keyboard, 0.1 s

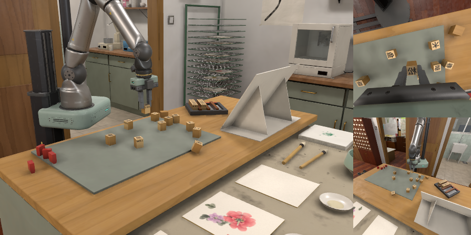R -129 357 1297, 3 100 2, 76 -4 65, 27. Base. Camera 468, 0 30 95, 100 -1 0

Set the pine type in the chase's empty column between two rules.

> d19 w20 e2 x27
